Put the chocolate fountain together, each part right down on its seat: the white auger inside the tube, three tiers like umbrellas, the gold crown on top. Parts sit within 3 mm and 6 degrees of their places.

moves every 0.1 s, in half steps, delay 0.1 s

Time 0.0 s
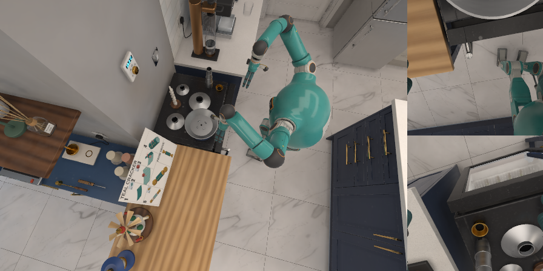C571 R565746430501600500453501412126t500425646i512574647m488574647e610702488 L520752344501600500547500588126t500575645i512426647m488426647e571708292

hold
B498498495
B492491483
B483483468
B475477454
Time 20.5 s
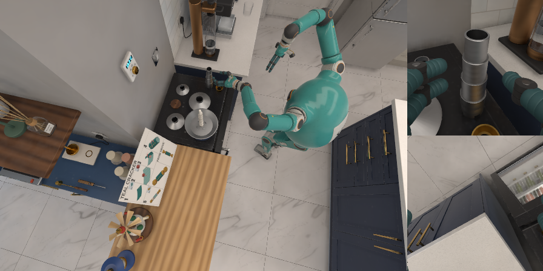C571 R609746456501600500430501428126t500425646i512574647m488574647e668702500 L516764446430532564568499574055t500537646i512464646m488464647e561715340

hold
hold
hold
hold
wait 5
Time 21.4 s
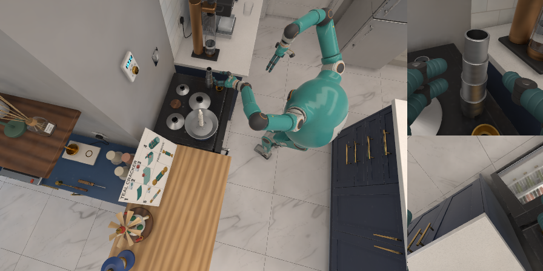C571 R609746456501600500430501428126t500425646i512574647m488574647e668702500 L516764446430532564568499574055t500537646i512464646m488464647e561715340

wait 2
L492502508t500495500i500505500m500505500
L484502516
L473504525t500495500i500505500m500505500
L467506531t500497499i500502500m500503499e490504535
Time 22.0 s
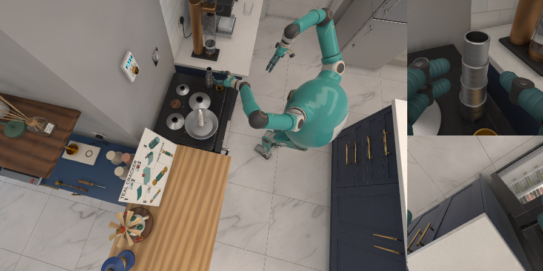C571 R609746456501600500430501428126t500425646i512574647m488574647e668702500 L513764448430532564567499574048t500533646i512468647m488468647e561715342

L465508533t500492498i500506499m500507498e485512532
L466508529t500499500i500501500m500501500e484516529
L470504528500500502500e486518526
L473504525t500498501i500503501m500502501e487518522
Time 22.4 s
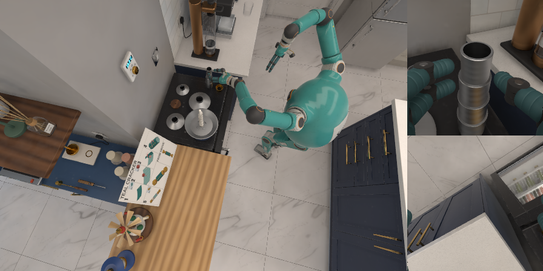C571 R609746456501600500430501428126t500425646i512574647m488574647e668702500 L506766455430532564567500574040t500528645i512471646m488472646e558716350

L478506520t500496500i500504500m500505500e490516519
L483502515t500495500i500505500e493510514
L492504508t500495500i500505500m500505500
Lt500498500i500505500m500505500
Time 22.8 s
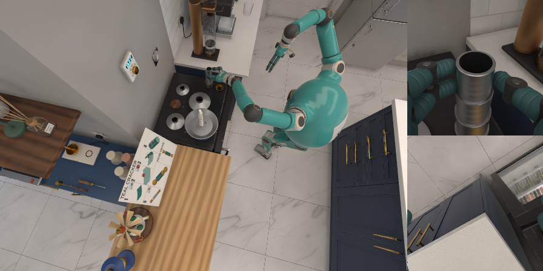C571 R609746456501600500430501428126t500425646i512574647m488574647e668702500 L501767459430531564567500574034t500526645i512474647m488475647e556720354

L500500500t500498499i500502499m500502499
Lt500491497i500506498m500506498
Lt500484495i500510497m500510497
L500498500t500483495i500511497m500512497
L500488500t500484495i500512497e499504494
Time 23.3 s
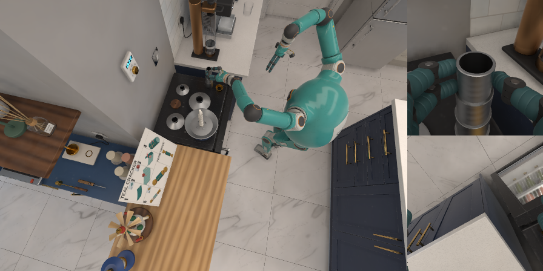C571 R609746456501600500430501428126t500425646i512574647m488574647e668702500 L501767459430531564567500574031t500524645i512476646m488476646e556720354

L500472498i500513496m500513496
L497448486500496500500
L497426472500494500500
L496418451500492500500
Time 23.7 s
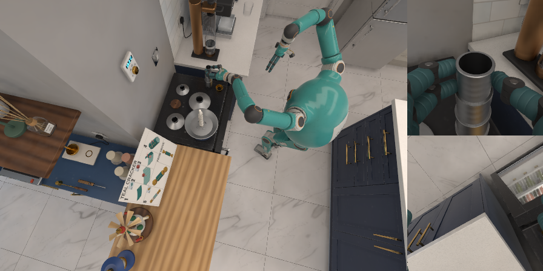C571 R609746456501600500430501428126t500425646i512574647m488574647e668702500 L501757456428531562566500576030t500524645i512476646m488476646e558717350

L492416436500490500500
L490418428500488500500
L490420426500488500500
L490422426500486500500
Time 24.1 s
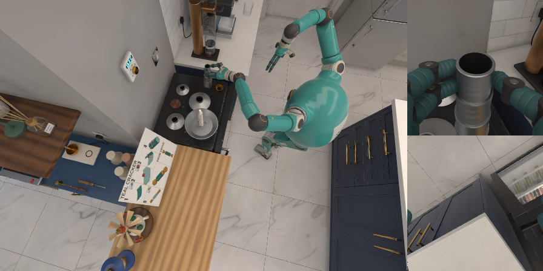C571 R609746456501600500430501428126t500425646i512574647m488574647e668702500 L499741443424531557560500580030t500524645i512476646m488477646e560716339

L490422426500486500500
L490420426500486500500
L490420426500486500500
L490420428500486500500
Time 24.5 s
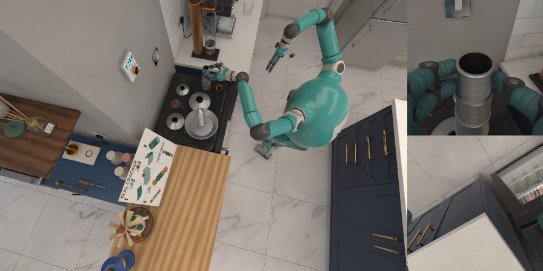C571 R609746456501600500430501428126t500425646i512574647m488574647e668702500 L496725427419532549552499585030t500524645i512476646m488477646e562720328

L490420428500484500500
L490418428500484502500
L490420426500484502500
L490420426500484500500
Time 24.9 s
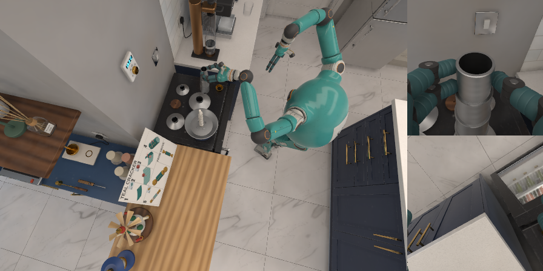C571 R609746456501600500430501428126t500425646i512574647m488574647e668702500 L494708411414532541543499590030t500524645i512476646m488477646e563722324

L490420426500486500500
L489422424498486500500
L489426422498486500500
L490430418500486502500
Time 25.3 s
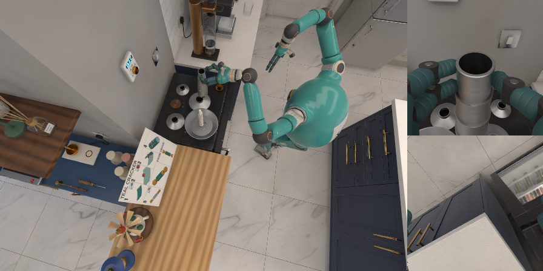C571 R609746456501600500430501428126t500425646i512574647m488574647e668702500 L491689392410533530532500595030t500524645i512476646m488477646e566718323

L489438414500488502500
L489458414500490500500
L488478420500490500500
L490504436500492502500
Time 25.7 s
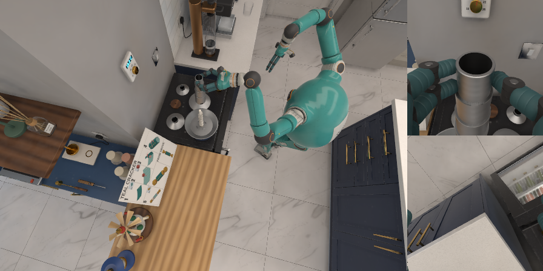C571 R609746456501600500430501428126t500425646i512574647m488574647e668702500 L489680376409532524526500597030t500524645i512476646m488477646e567718322

L493522454500494502500
L496528476
L500524492
L502514500
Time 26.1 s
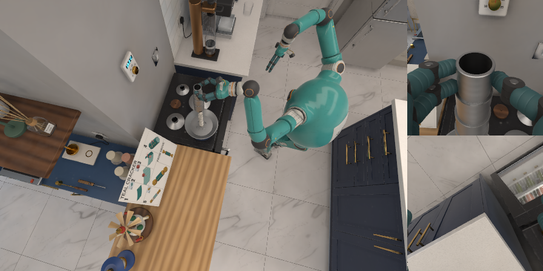C571 R609746456501600500430501428126t500425646i512574647m488574647e668702500 L487684368408532521522500597030t500524645i512476646m488477646e564725318

hold
L500500500
hold
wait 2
L502502500
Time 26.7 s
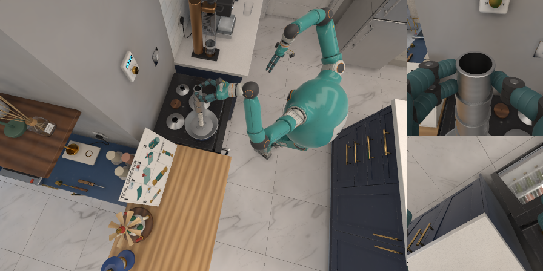C571 R609746456501600500430501428126t500425646i512574647m488574647e668702500 L487686368408532521522500598030t500524645i512476646m488477646e563727318

L502506500
L502508500
L502510500500500498500
L502510500
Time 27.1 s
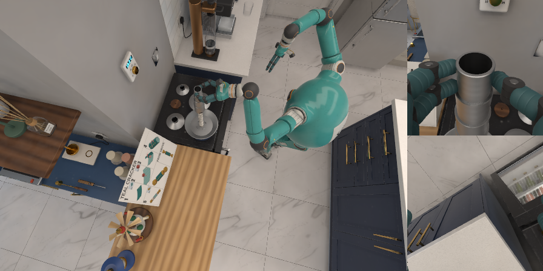C571 R609746456501600500430501428126t500425646i512574647m488574647e668702500 L488687368408532521522500598030t500524645i512476646m488477646e563729317

L502510500
L501510498498500500500
L501510498
L502510500
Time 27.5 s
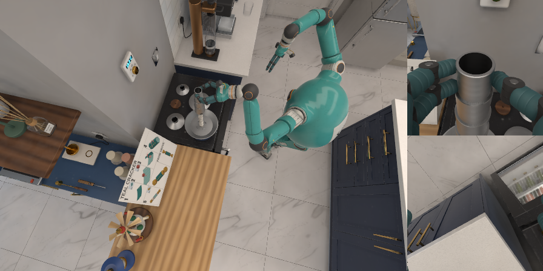C571 R609746456501600500430501428126t500425646i512574647m488574647e668702500 L488690367408532521522501598030t500524645i512476646m488477646e562731317

L504510499
L502510500
L500510500
L500510500
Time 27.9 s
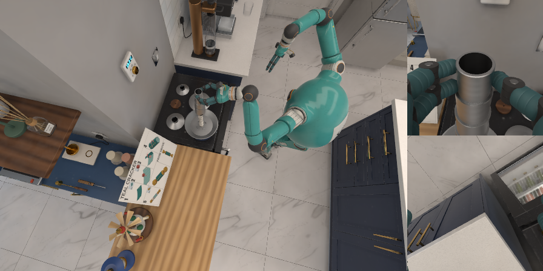C571 R609746456501600500430501428126t500425646i512574647m488574647e668702500 L488692367408532521522501598030t500524645i512476646m488477646e561733316

L502512500
L502512500
L500510500
L500508500
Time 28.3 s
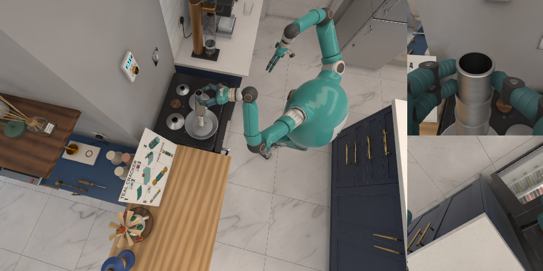C571 R609746456501600500430501428126t500425646i512574647m488574647e668702500 L488695367408532521522501598030t500524645i512476646m488477646e561736316

L500510500
L500512500
L500512502
L502510501e503502495
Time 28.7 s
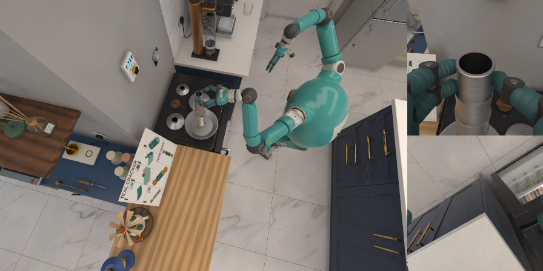C571 R609746456501600500430501428126t500425646i512574647m488574647e668702500 L488697367408532521522501598030t500524645i512476646m488477646e560738315

L502510500
L500510498
L500510498
L498510499
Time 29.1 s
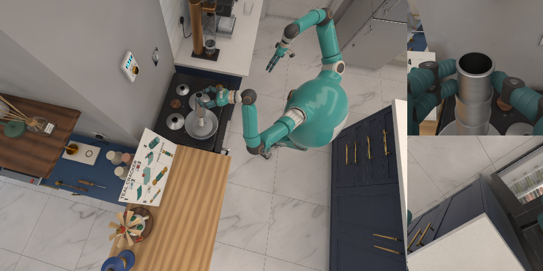C571 R609746456501600500430501428126t500425646i512574647m488574647e668702500 L488699367408532521522501598030t500524645i512476646m488477646e560740314

L498510499
hold
L502502500
L502500500
